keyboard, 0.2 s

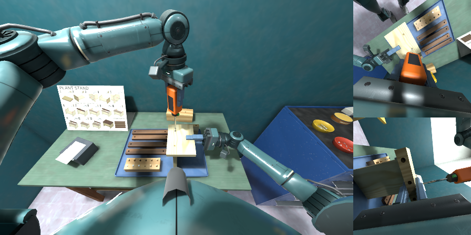R 53 446 307, -100 1 1, -1 -100 0, 18. L -7 254 346, 0 100 1, -72 -1 70, 42. Base. Head 0 45. Camera 644, 0 71 71, 100 0 0

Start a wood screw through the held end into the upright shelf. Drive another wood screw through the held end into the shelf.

R> x17 L> f1 x10
